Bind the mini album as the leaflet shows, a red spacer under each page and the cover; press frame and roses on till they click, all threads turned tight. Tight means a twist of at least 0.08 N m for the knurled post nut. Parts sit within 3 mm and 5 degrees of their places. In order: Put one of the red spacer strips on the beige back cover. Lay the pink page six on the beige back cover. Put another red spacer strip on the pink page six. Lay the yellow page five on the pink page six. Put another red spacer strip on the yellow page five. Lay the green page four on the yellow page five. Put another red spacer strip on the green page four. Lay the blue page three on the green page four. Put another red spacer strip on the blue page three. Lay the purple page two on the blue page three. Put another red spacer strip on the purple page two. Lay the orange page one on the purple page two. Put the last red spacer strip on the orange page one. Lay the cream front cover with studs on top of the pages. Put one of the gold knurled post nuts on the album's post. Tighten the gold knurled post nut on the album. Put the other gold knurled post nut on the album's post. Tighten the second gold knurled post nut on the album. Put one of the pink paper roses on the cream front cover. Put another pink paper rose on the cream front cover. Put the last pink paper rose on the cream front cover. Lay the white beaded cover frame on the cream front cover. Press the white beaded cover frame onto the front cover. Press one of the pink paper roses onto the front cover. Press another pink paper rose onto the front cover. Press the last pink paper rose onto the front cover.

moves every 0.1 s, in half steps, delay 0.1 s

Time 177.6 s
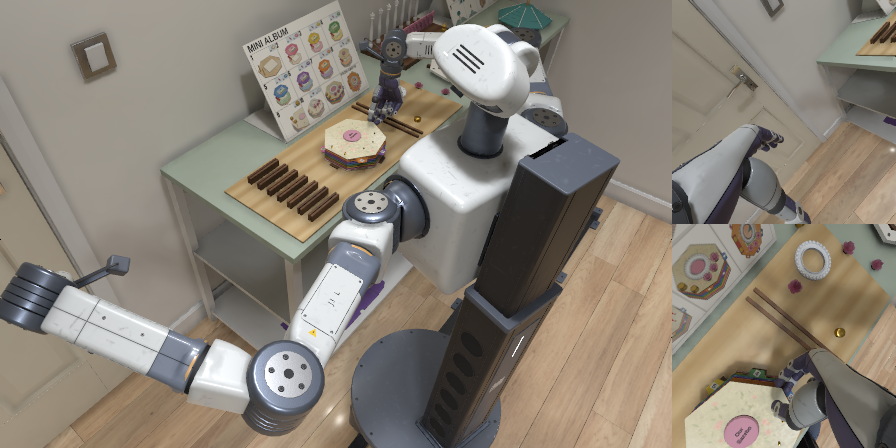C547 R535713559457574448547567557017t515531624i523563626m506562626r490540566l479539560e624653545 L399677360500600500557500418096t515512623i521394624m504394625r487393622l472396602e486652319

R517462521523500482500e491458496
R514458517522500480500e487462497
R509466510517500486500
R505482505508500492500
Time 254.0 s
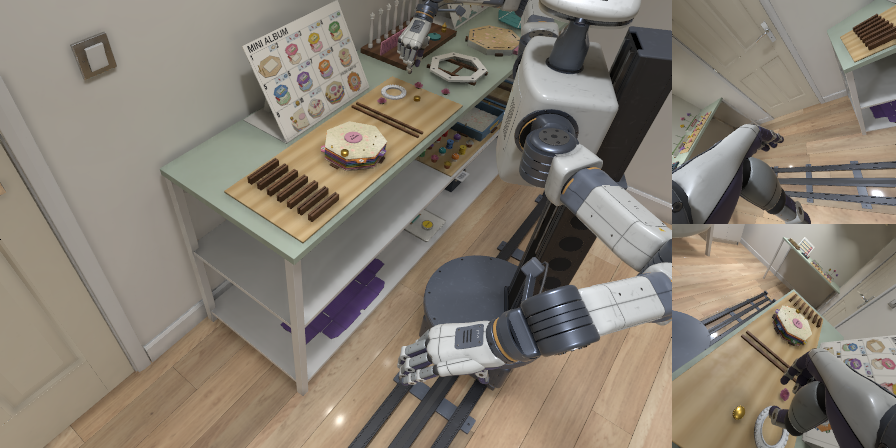C547 R569699609500600500443500418020t515522624i516572626m507544574r490540566l479539559e661658636 L546677338500600500597500476096t515512623i521394624m504394625r487393622l472396602e638653363

R500500498
hold
B501502498
B503507492
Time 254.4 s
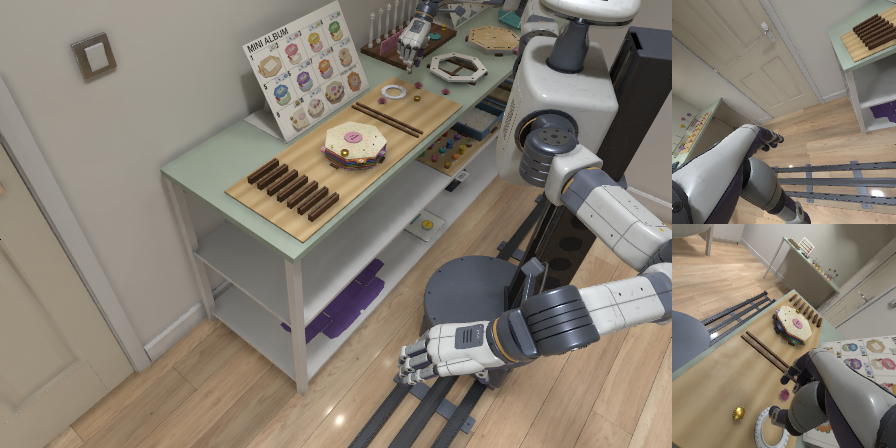C547 R569699609500600500443500418020t515522624i516572626m507544574r490540566l479539559e661658636 L546677338500600500597500476096t515512623i521394624m504394625r487393622l472396602e638653363

B507515483
B512524473
B515533464
B518541456
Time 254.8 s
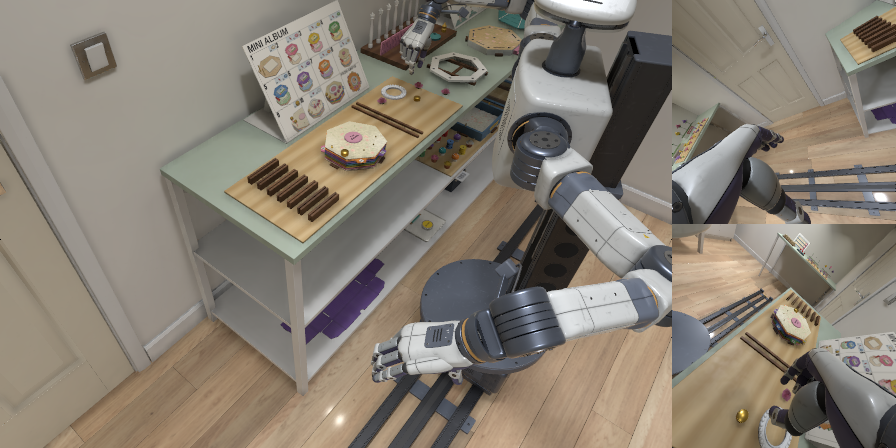C547 R571699607500600500438500422020t515522624i516572626m507544574r490540566l479539559e663658631 L532677338500600500596500471096t515512623i521394624m504394625r487393622l472396602e628653359

B520548449
B520555443
B519561438
B518565435
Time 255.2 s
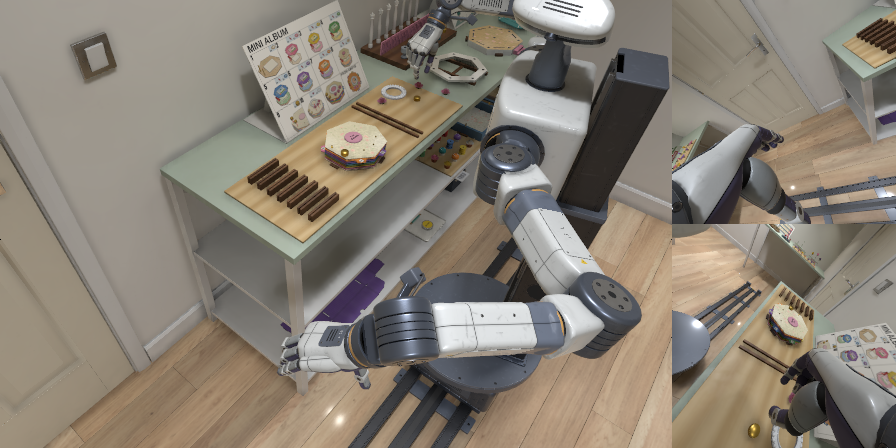C547 R576699597500600500425500434020t515522624i516572626m507544574r490540566l479539559e672658603 L491677339500600500589500454096t515512623i521394624m504394625r487393622l472396602e586653342

B516569431
B513571430
B509572431
B505569434
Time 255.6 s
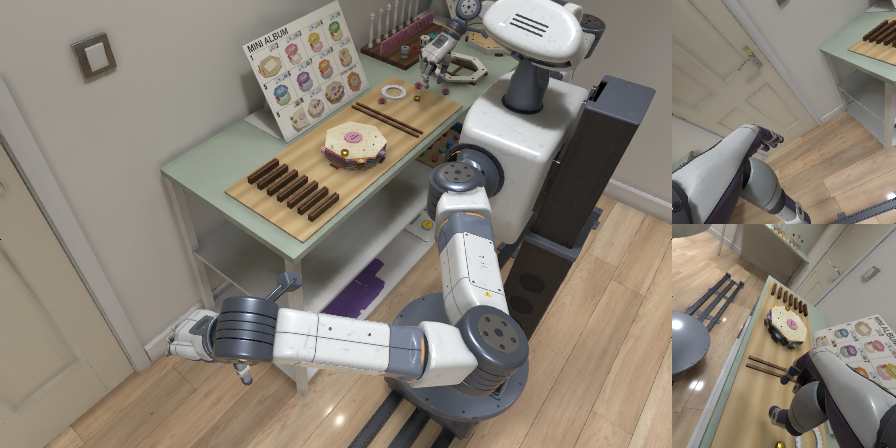C547 R582699583500600500415500448020t515522624i516572626m507544574r490540566l479539559e677658577 L453677344500600500580500439096t515512623i521394624m504394625r487393622l472396602e553653332

B502567435
B499562439
B496556444
B494548452
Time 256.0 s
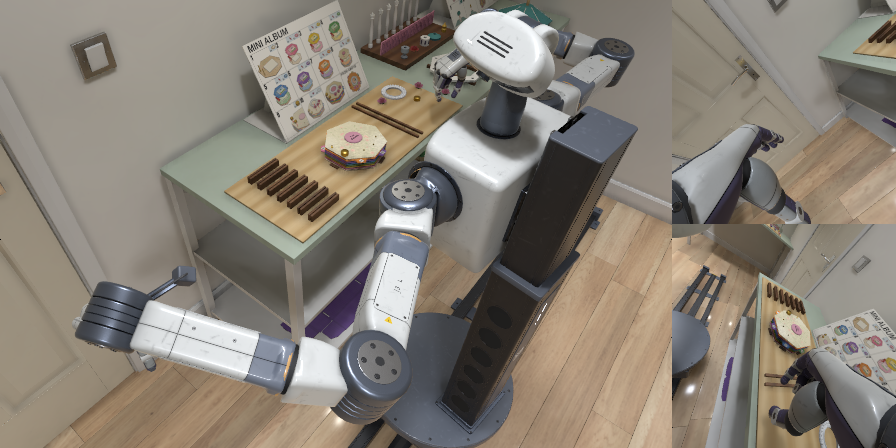C547 R589699564500600501407500464020t515522624i516572626m507544574r490540566l479539559e681658540 L419677353500600500567500426096t515512623i521394624m504394625r487393622l472396602e514653323

B494540459
B494532468
B495522476
B497513486
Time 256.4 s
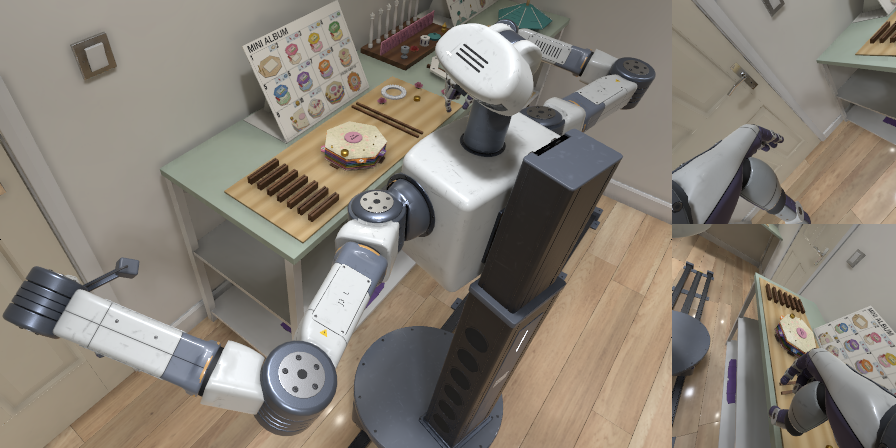C547 R594699550500600501403500475020t515522624i516572626m507544574r490540566l479539559e682658511 L400677360500600500558500419096t515512623i521394624m504394625r487393622l472396602e487653319

hold
R503502503
hold
hold
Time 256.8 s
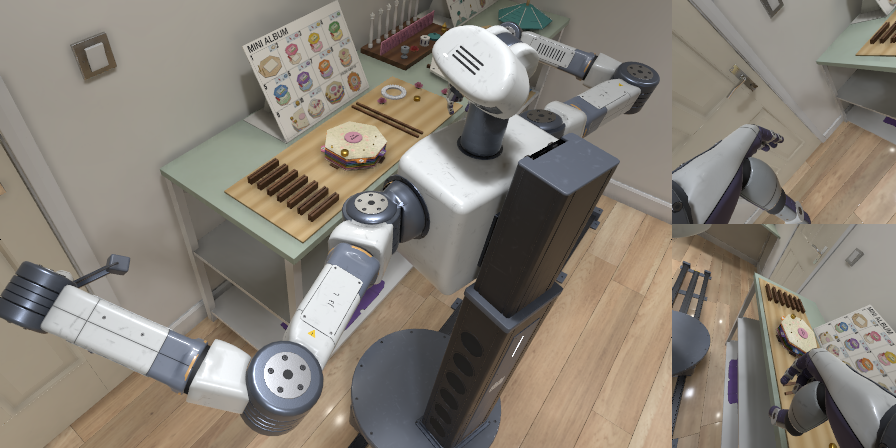C547 R595699550500600500403500476020t515522624i516572626m507544574r490540566l479539559e682658510 L399677361500600500557500418096t515512623i521394624m504394625r487393622l472396602e485653319

hold
hold
hold
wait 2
Rt500495501i500506501m499500507
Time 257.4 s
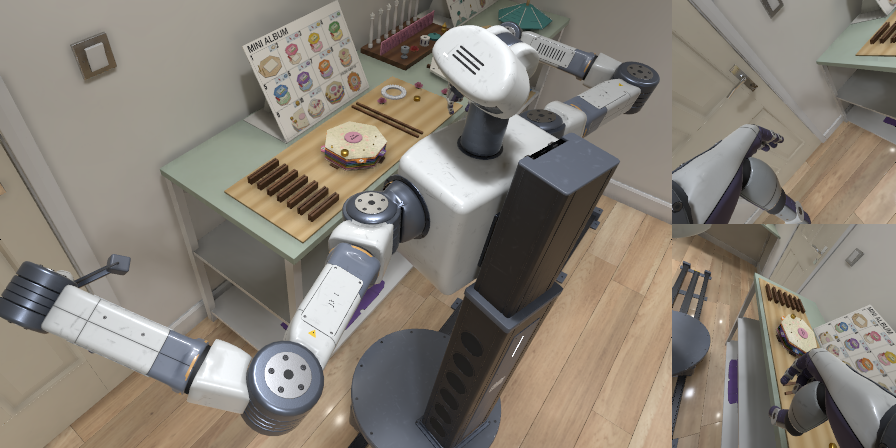C547 R595699549500600500403500476020t515522624i516572626m507544574r490540566l479539559e682658510 L399677361500600500557500418096t515512623i521394624m504394625r487393622l472396602e485653319

Rt500483502i501517502m499505525
Rt500473500i504525500m498530544
Rt500472497i507525497m496553541
Ri507517497m499549522
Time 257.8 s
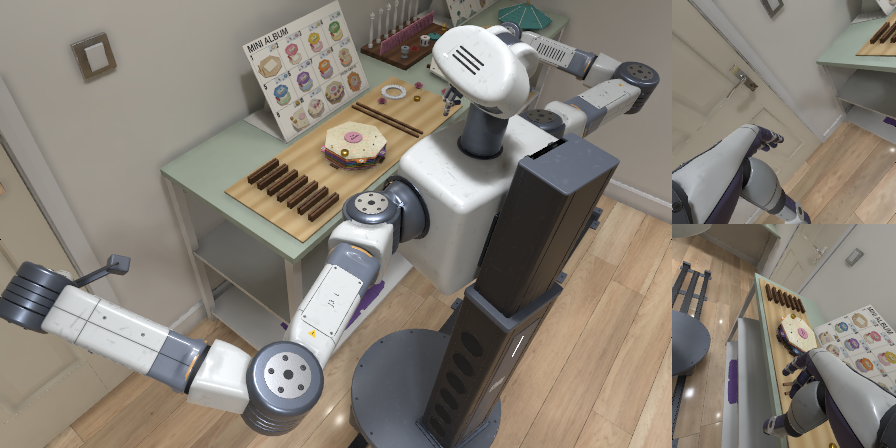C547 R595699549500600500403500476061t515501626i518594627m502560613r490540566l479539559e682658510 L399677361500600500557500418096t515512623i521394624m504394625r487393622l472396602e485653319

Rm503531504
Rm504516500
hold
hold
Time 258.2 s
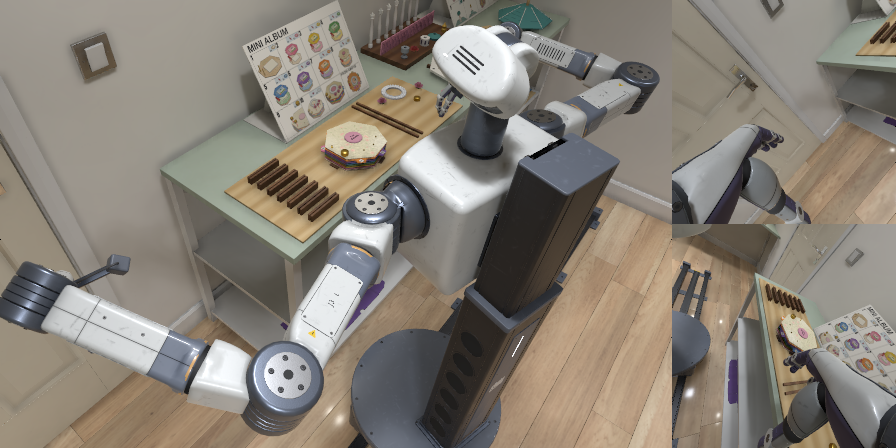C547 R595699549500600500403500476096t515488623i524606624m506605625r490540566l479539559e682658510 L399677361500600500557500418096t515512623i521394624m504394625r487393622l472396602e485653319

Rm500501500
hold
R499500502t500516502i500488501m500490500
R498502509t500518502i500485501m500488500
R496506517500502500500t500515501i500487500m500489500
R491510531500504500500t500511500i500488500m500488500
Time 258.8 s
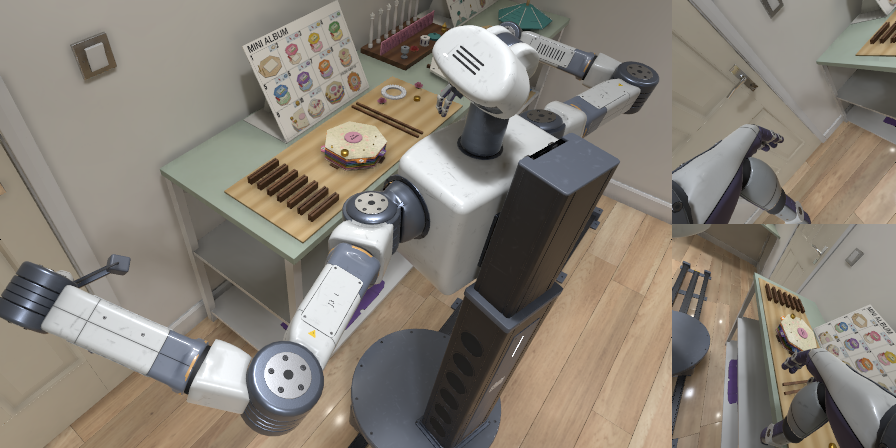C547 R595699550500600500403500476081t515500625i524595625m506598625r490540566l479539559e682658510 L399677361500600500557500418096t515512623i521394624m504394625r487393622l472396602e485653319

R486512544500506500500t500512500i500487500m500488500
R482514556500506500500t500513500i500488500m500488500
R482516562500506500500t500511500i500488500m500488500
R480518564500508500500t500502500i500495500m500488500
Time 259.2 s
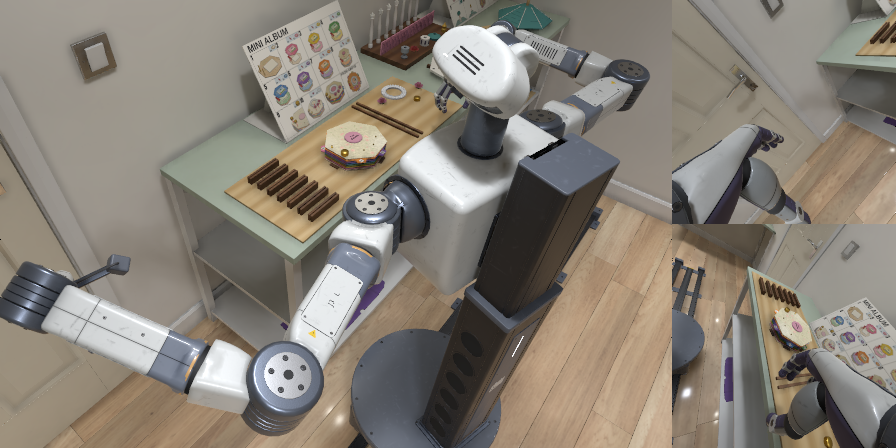C547 R593701558500600500402500479051t515515625i524579625m506583626r490540566l479539559e678659515 L399677361500600500557500418096t515512623i521394624m504394625r487393622l472396602e485653319

R480518564500508500500t500502500i500496500m500495500
R480518562500508500500t500500499i500499500
R480516564502506500500t501506499i500496500m500499499r500500499l500500499
R482516564502506500500t500501500i500499500r500499500l501500500
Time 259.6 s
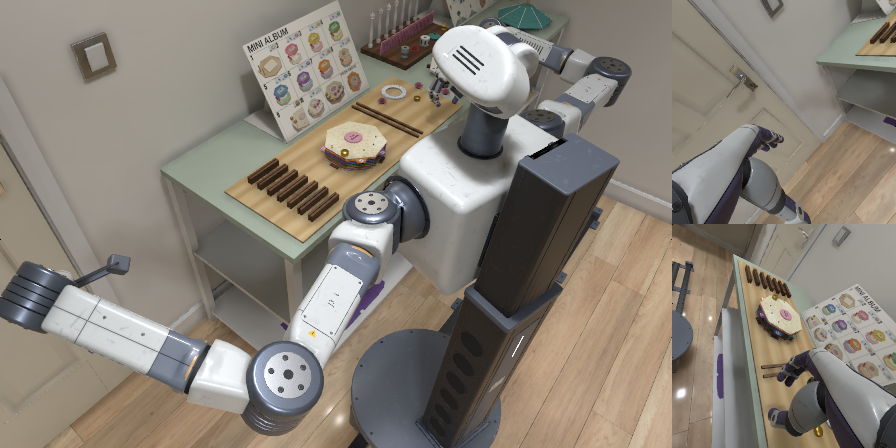C547 R589704570500600499401500484038t515520624i524572625m506574626r490540566l479539559e671661522 L399677361500600500557500418096t515512623i521394624m504394625r487393622l472396602e485653319

R482516564502508500500t500504499i500498499m500496499r500500499l500500499
R480518564500508502500t499500500i500499500m500500501r500500501l500500501
R480518564500508502500t500504500i500498500m500499500r500500499l500501500
R480518564500506500500t500498501i500501501r500500501l500500501e454504531
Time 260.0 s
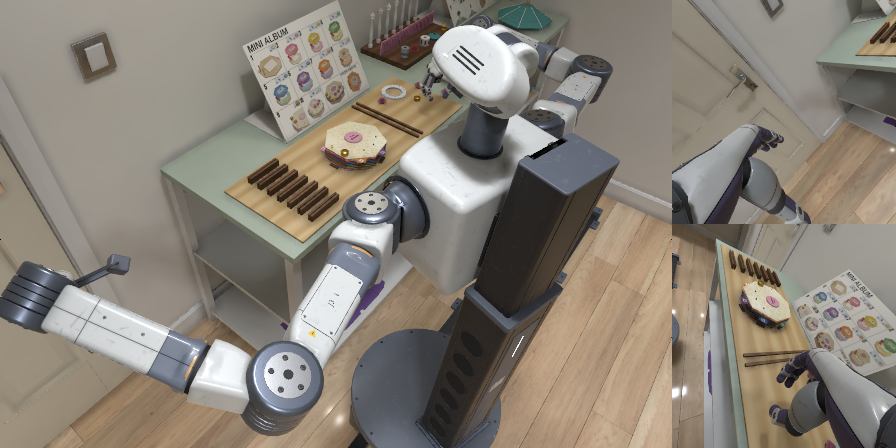C547 R585708583500600500401500489032t515524624i524570625m506571625r490540566l478539559e663663529 L399677361500600500557500418096t515512623i521394624m504394625r487393622l472396602e485653319

R482516562502506500500i500502500
R480516562502508500500
R482518562500508500500t500499500m500500501
R480518564500508500500
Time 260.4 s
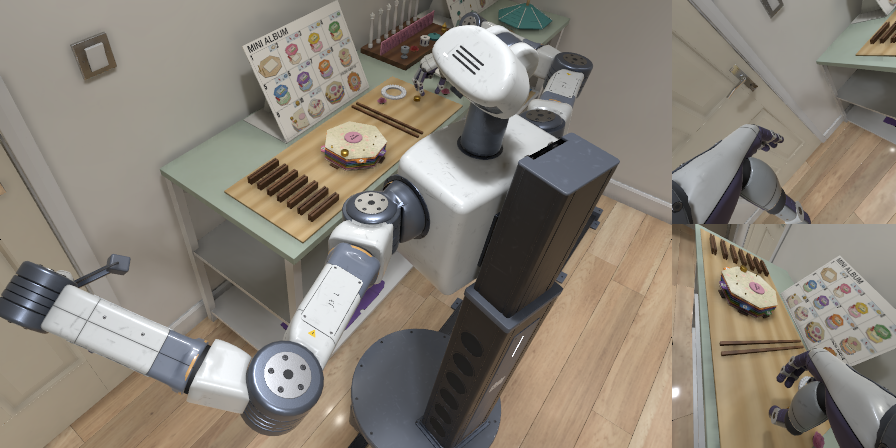C547 R581712596500600500400500494034t515522625i524571625m506571625r490540567l478539560e651665537 L399677361500600500557500418096t515512623i521394624m504394625r487393622l472396602e485653319

R482516562502506500500
R482516556502506500500
R486512546502506500500
R491508533
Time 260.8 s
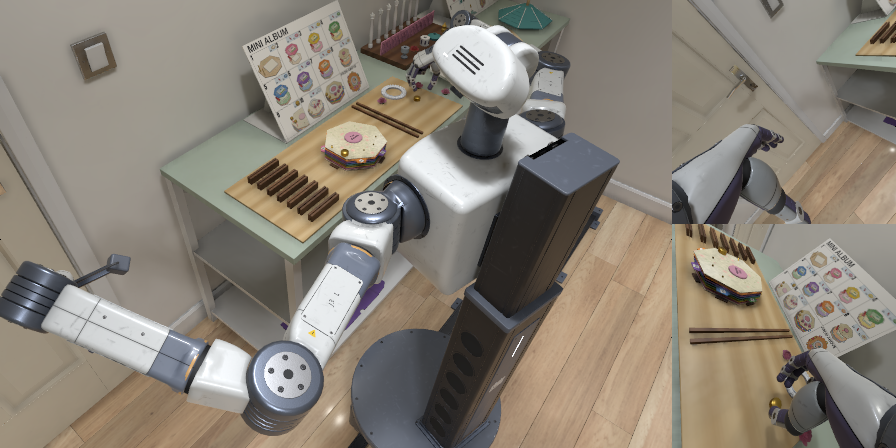C547 R577715608500600500400500499034t515522624i524571625m506571626r490540567l478539560e639667542 L399677361500600500557500418096t515512623i521394624m504394625r487393622l472396602e485653319

R494504520
hold
hold
hold
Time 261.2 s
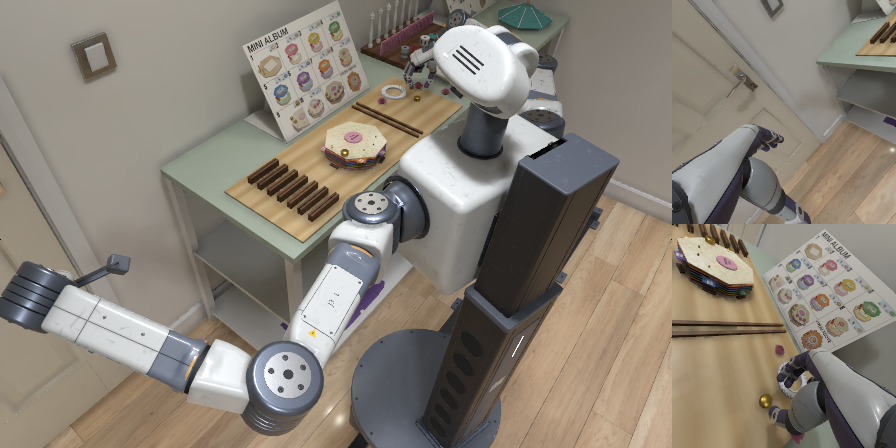C547 R576716611500600500400500500034t515522624i524571625m506571626r490540567l478539560e636667543 L399677361500600500557500418096t515512623i521394624m504394625r487393622l472396602e485653319

R500508500
R500518500
R500534500
R502542500
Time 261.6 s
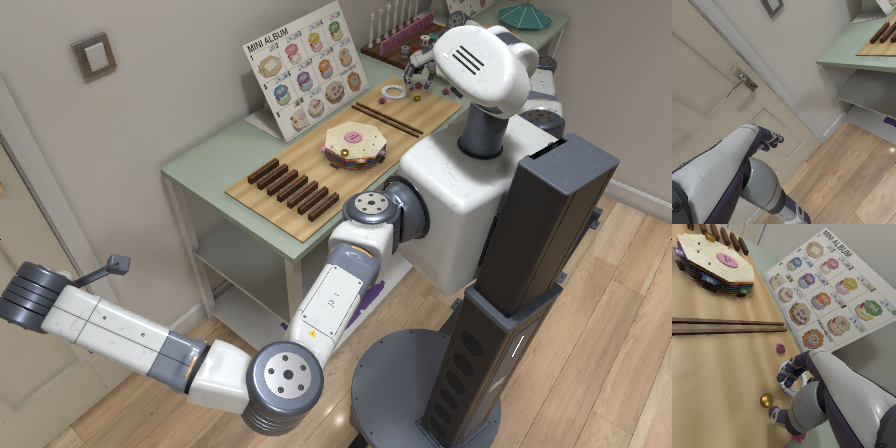C547 R576719611500600500400500500034t515522624i524571625m506571626r490540567l478539560e636668542 L399677361500600500557500418096t515512623i521394624m504394625r487393622l472396602e485653319

R502544500
R500538500t500506500i500496500m500494500e496508501
R500526500
R500514500t500505500i500496500m500494500
